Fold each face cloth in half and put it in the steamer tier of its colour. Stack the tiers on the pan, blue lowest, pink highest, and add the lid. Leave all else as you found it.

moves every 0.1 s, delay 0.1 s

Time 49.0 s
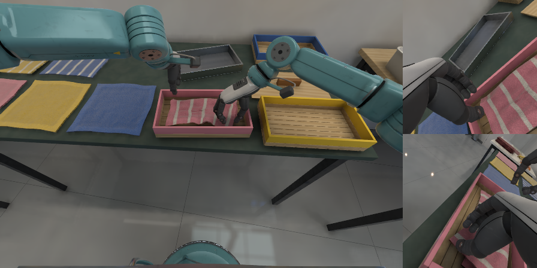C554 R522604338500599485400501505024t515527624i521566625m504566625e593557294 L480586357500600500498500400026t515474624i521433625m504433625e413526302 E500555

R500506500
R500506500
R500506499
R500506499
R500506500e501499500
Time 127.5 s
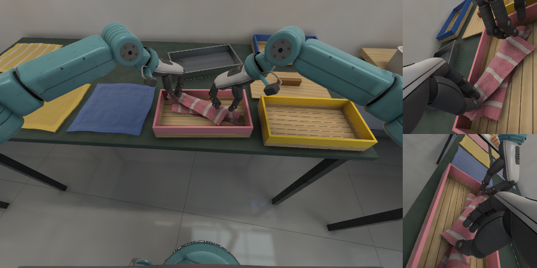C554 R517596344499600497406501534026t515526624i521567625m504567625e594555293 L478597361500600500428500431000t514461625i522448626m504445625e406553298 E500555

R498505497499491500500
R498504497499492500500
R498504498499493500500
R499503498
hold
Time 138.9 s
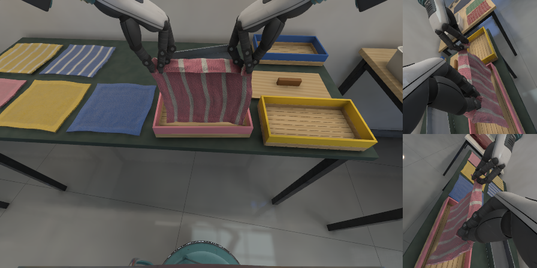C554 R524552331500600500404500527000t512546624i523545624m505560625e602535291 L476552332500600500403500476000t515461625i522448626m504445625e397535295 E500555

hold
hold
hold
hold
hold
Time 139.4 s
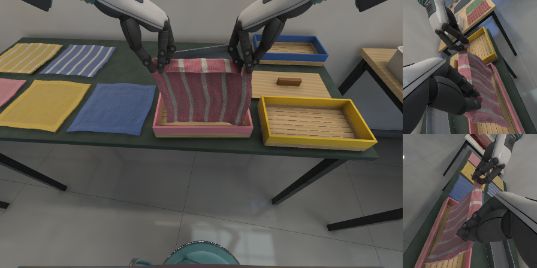C554 R524552331500600500404500527000t512546624i523545624m505560625e602535291 L476552332500600500403500476000t515461625i522448626m504445625e397535295 E500555

hold
hold
hold
hold
hold
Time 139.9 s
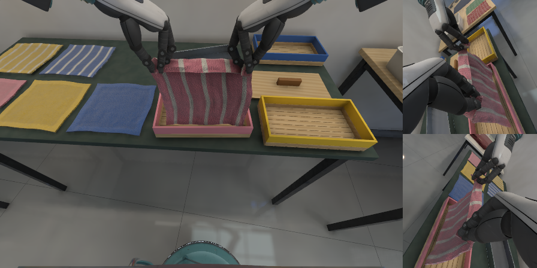C554 R524552331500600500404500527000t512546624i523545624m505560625e602535291 L476552332500600500403500476000t515461625i522448626m504445625e397535295 E500555

hold
hold
hold
hold
hold
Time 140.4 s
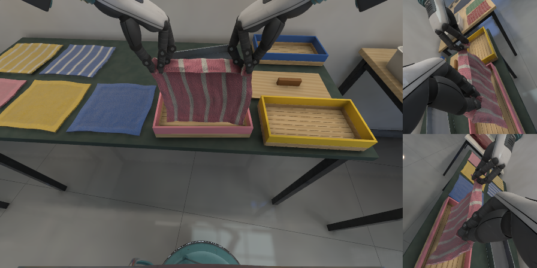C554 R524552331500600500404500527000t512546624i523545624m505560625e602535291 L476552332500600500403500476000t515461625i522448626m504445625e397535295 E500555

hold
hold
hold
hold
hold
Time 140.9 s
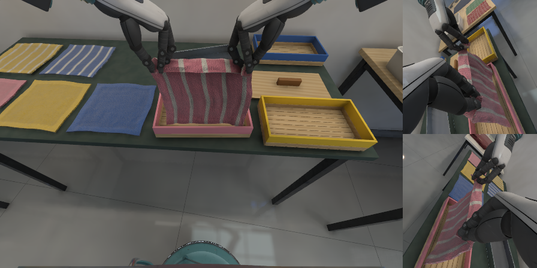C554 R524552331500600500404500527000t512546624i523545624m505560625e602535291 L476552332500600500403500476000t515461625i522448626m504445625e397535295 E500555

hold
hold
hold
hold
hold
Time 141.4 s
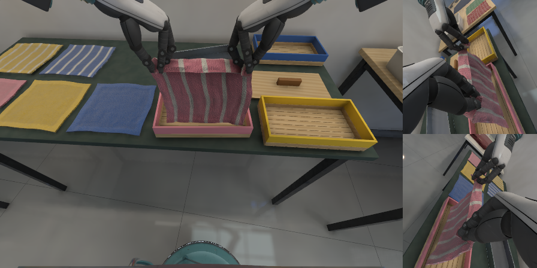C554 R524552331500600500404500527000t512546624i523545624m505560625e602535291 L476552332500600500403500476000t515461625i522448626m504445625e397535295 E500555

hold
hold
hold
R499500499 L500499492
R497501497 L500498484
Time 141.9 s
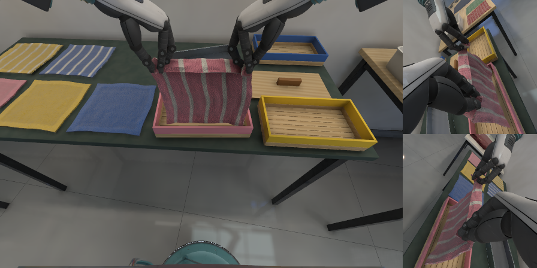C554 R524552330500600500404500527000t512546624i523545624m505560625e602535291 L476552330500600500403500476000t515461625i522448626m504445625e397534295 E500555

R497501496 L500498484
R498502498 L500500489
R499504500 L501503496
R500507501 L500506501
R500510501 L500510504
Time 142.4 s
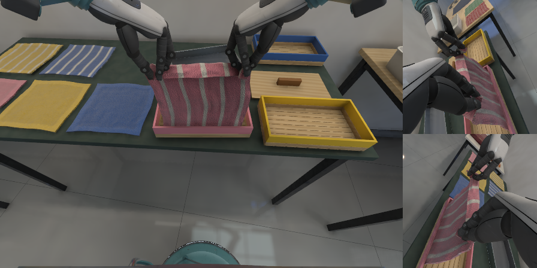C554 R523554330500600500404500527000t512546624i523545624m505560625e602536292 L476552326500600500403500476000t515461625i522448626m504445625e395535294 E500555

R500512502e503503498 L500513506
R500513503 L500514508
R501512504 L500514510
R501511506 L500512512
R501510509 L500510514
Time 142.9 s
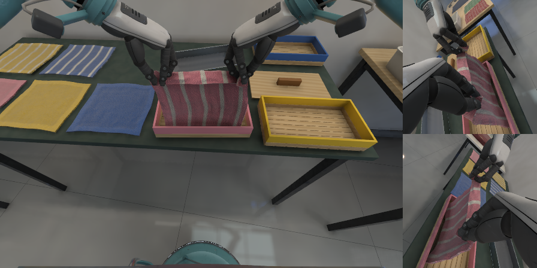C554 R523559331500600500404500527000t512546624i523545624m505560625e602537291 L476559330500600500403500476000t515461625i522448626m504445625e395538294 E500555

R500509513 L500509517
R500509516 L500509519
R501510517 L501509520
R502510517 L501510520
R501511517500499500500 L500511519500502501500e509501505
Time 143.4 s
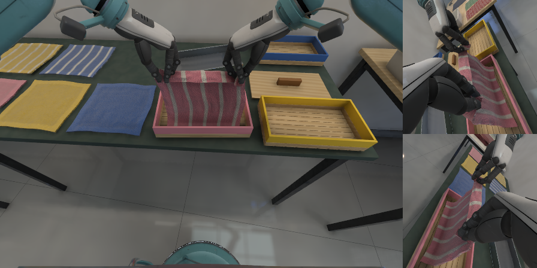C554 R524565339500600500404500527000t512546624i523545624m505560625e599541293 L477564340500600500403500476000t515461625i522448626m504445625e400541297 E500555

R501512518500497500500 L500512518500503500500e509501505
R501513518500496500500 L500513518500504500500
R501514517500496500500 L501514518500504500500
R501514517500496500500 L501515517500504500500
R501515517500496500500 L500516516500503500500
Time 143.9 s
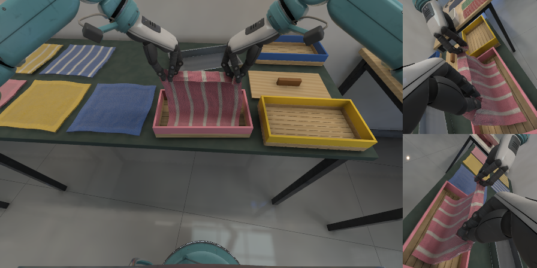C554 R525572349500600499402500521000t512546624i523545624m505560625e594544296 L477572350500600499402500483000t515461625i522448626m504445625e406543300 E500555

R500516516 L500516515501502500500
R501517515 L500517515
R501518515 L500519515
R501519514 L500520514
R500521514 L500522514
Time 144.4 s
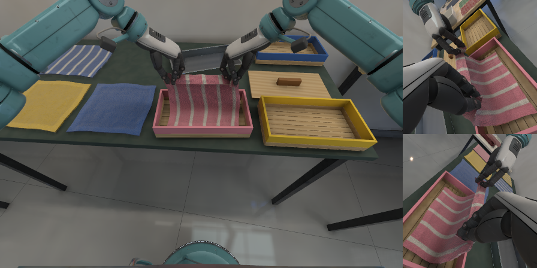C554 R525581357500600499402500519000t512546624i523545624m505560625e588547298 L478581358500600500401500485000t515461625i522448626m504445624e412547302 E500555

R500520512 L500521512
R500513508 L500513507
hold
L500500500
hold
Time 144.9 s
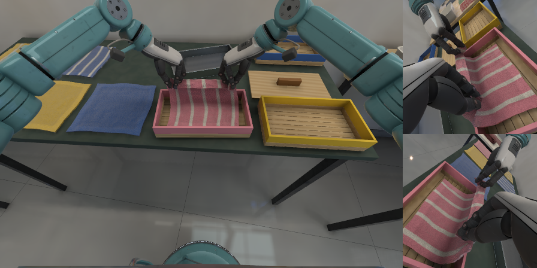C554 R525587360500600499402500519000t512546624i523545624m505560625e585549299 L478587361500600500401500485000t515461625i522448626m504445624e415549302 E500555

hold
hold
R501506503501500500500 L500506505
R502512507 L500512509
R501514507501501500500 L500514508
R501510503 L499510503
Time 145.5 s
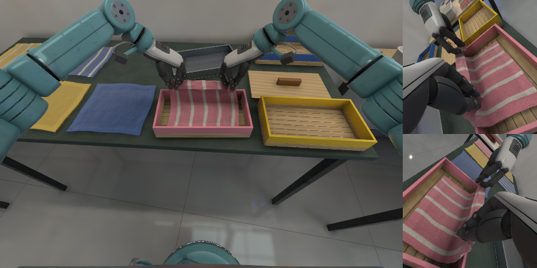C554 R525590362500600500402500519000t512546624i523545624m505560625e584550299 L478590363500600500401500485000t515461625i522448626m504445624e417550303 E500555

R500506495e506501498 L500507495
R500505489 L499505489
R500504484 L499504484
R499504480 L498503481500500501500e482502493
R499504482500499497500 L499504482500501503500
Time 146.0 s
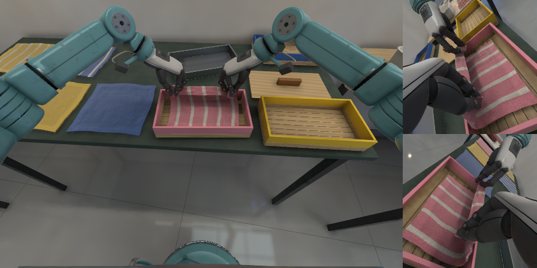C554 R525594356500600501402500519000t512546624i523545624m505560625e590553296 L477594358499600500401499485000t515461625i522448626m504445625e412553300 E500555

R499506484499497495500 L500505484499502505500
R499507486499497494500 L500507486499503506500
R499508486500497494500 L500508486500503506500
R499508487500497493500 L500509486500503506500
R499509487499497494500 L500509487499503506500
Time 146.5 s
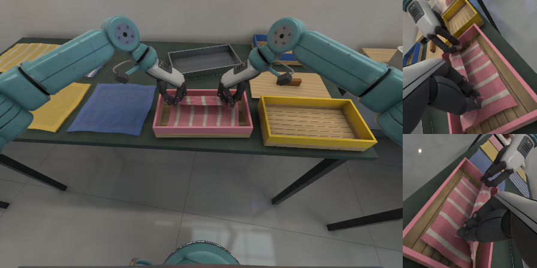C554 R525597349511599501402511514000t512546624i523545624m505560625e591553296 L477597350489599500401489489000t515461625i522448626m504445624e409553299 E500555

R499510488499498496500 L500510488499502504500
R500511488 L500511488
R500512488 L499512488
R500512489 L499511489
R501508493 L499507493
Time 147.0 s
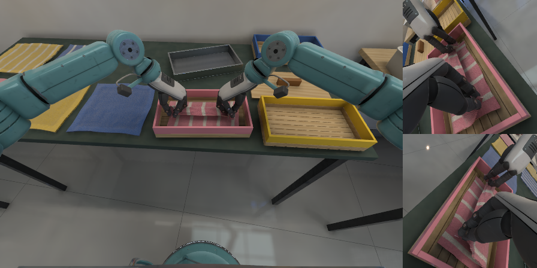C554 R524603342514599500402514513000t512546624i523545624m505560625e593556294 L476603344486599500401486491000t515461625i522448626m504445624e406556297 E500555

hold
R500500500
hold
R500500500 L499501500
R500503498 L499504499
R500507497 L499507497
R500508496 L499509495
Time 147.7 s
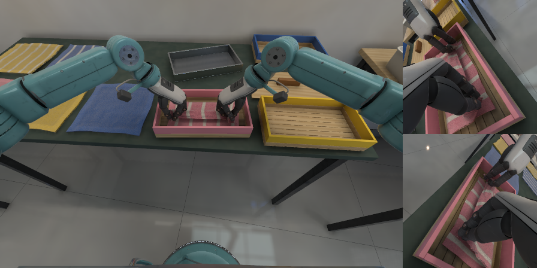C554 R524604341514599500402514513000t512546624i523545624m505560625e594556293 L476604343486599500401486491000t515461625i522448626m504445624e406557297 E500555

R500508496 L499509495501500500500
R500505497
hold
R500500500 L500500500
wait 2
Rt505516494i497493497m500494498 Lt503471487i498519491m501506497
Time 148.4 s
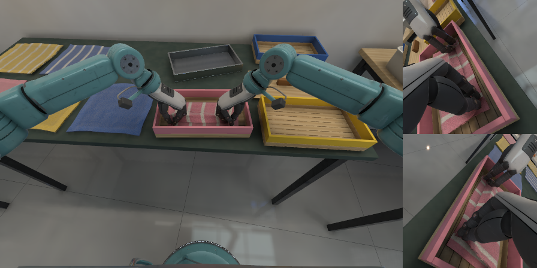C554 R524607340514599500402514513000t512546624i522545624m504560625e594558293 L476608341486599501401486491000t515461625i521448626m504445624e405558296 E500555

Rt504502498i499502500m500499499 Lt502486494i499504498m500499499
Rt503488500i500516502m500505500 Lt501505499i500492499m500491501
Rt504484500i500520502m500507500 Lt501512499i501485500m500488500
Rt505483500m500507500 Lt501515500i501482500m500489501
Rt502487500i499512500m500504500 Lt500511500i500489499m500494500
Rt500493500m500501500 Lt500504500i500497499m500498500
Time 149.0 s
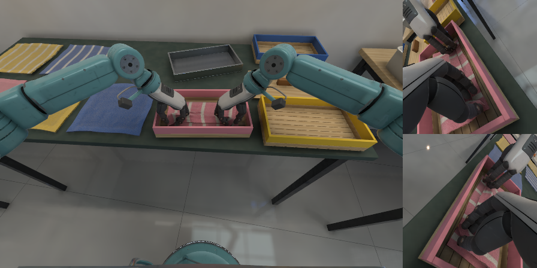C554 R524607340514599500402514513022t516529624i522565626m504568625e594558293 L476608341486599501401486491027t515474624i521431626m504432625e404558296 E500555

Rt499497500
Lm500501500
hold
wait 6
R500491500t500498500i500502500m500502500e501493502 L501491500t500502500i500499500m500498500
R500481500e501488503 L501481501
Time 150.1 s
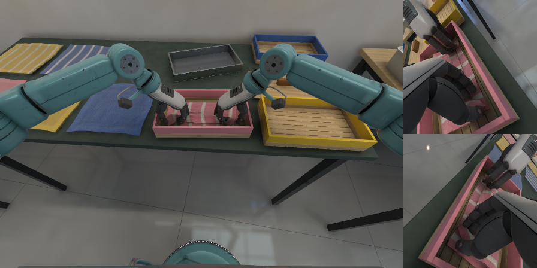C554 R524607340514599500402514513026t515526624i521567626m504567625e594558292 L476607341486599501401486491027t515474624i521432625m504433625e404558296 E500555

R499475501499499501500e501487503 L501475501
R499475501499500501500 L502475500499500500500
R500478501500503501500 L501478501499497499500e499487503
R500482501500506501500 L500481502500494499500
R501484501501508501500 L499484501500491498500
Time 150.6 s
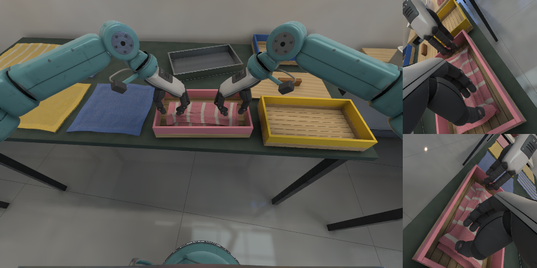C554 R524594340513599499402513516029t515525624i521569626m504569625e595551294 L477594342487599500402487487030t515476624i521431625m504431625e404552297 E500555

R501485502501510502500 L499485502501490498500
R501486503501512503500 L498486503501488498500
R502487503501513503500 L498487503501487498500
R502488502501513502500 L497488503501487497500
R502488502500513502500 L497488503501487497500
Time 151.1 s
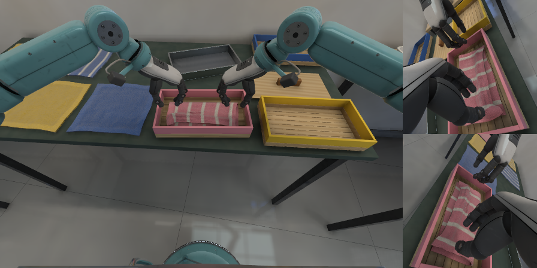C554 R524588341509600499407509535029t515524624i521569626m504569625e598549292 L476588343490600499406491468030t515476624i521431625m504431625e401549296 E500555

R503489503501514503500 L497489503501486497500
R503490503501514503500 L497490503501486497500
R503491503501514503500 L497491503501486497500
R503491502501514503500 L497491503501486497500
R503492502501515503500 L497492502501485497500
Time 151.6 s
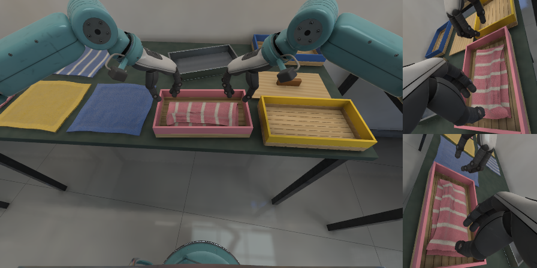C554 R526582343503600499418504558029t515524624i521569626m504569625e602547291 L475582344496600499416496445030t515476624i521431625m504431625e397548294 E500555

R502492501501515503500 L497492501501485498500
R502493501501515502500 L498493501501485498500
R502493501500515501500 L499493501500485499500e498493500
R501493501500515500500e500492502 L499493500500485500500
R501493500500515500500 L498493500500485500500
